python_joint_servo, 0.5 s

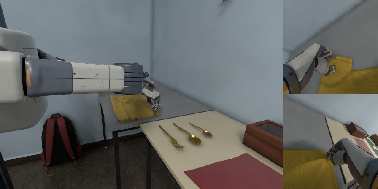R joints 82 -10 -98 62 -135 93 -68, 628 95 817, 12 -2 -99, 80 -59 11, 0, tips 14 44 123, 22 52 126, 4 50 125, -13 51 122, -28 53 109. L joints 61 40 -50 63 45 -63 27, 732 375 810, 0 0 -100, -98 -18 0, 31, tips 14 -24 124, 21 -69 126, 3 -70 126, -13 -69 122, -28 -71 109. Torso joints 600. Camera 265 -571 1142, 37 88 -31, 92 -39 0
right.servo_j([1.432, -0.175, -1.709, 1.074, -2.364, 1.631, -1.185])
right.gripper.move(0.000)
right.move_thumb(0.014, 0.044, 0.123)
right.move_index(0.022, 0.052, 0.126)
right.move_middle(0.004, 0.050, 0.125)
right.move_ring(-0.013, 0.051, 0.122)
right.move_little(-0.028, 0.053, 0.109)
left.servo_j([1.059, 0.694, -0.874, 1.100, 0.789, -1.098, 0.476])
left.gripper.move(0.031)
left.move_thumb(0.014, -0.024, 0.124)
left.move_index(0.021, -0.069, 0.126)
left.move_middle(0.003, -0.070, 0.126)
left.move_ring(-0.013, -0.069, 0.122)
left.move_little(-0.028, -0.071, 0.109)
torso.move(0.600)

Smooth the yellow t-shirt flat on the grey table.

right.servo_j([1.431, -0.177, -1.709, 1.069, -2.364, 1.629, -1.187])
right.move_thumb(0.014, 0.046, 0.122)
right.move_index(0.022, 0.050, 0.126)
right.move_middle(0.004, 0.049, 0.124)
left.servo_j([1.049, 0.690, -0.905, 1.076, 0.796, -1.052, 0.483])
left.gripper.move(0.030)
left.move_middle(0.004, -0.069, 0.125)
left.move_ring(-0.012, -0.069, 0.122)
left.move_little(-0.027, -0.072, 0.110)
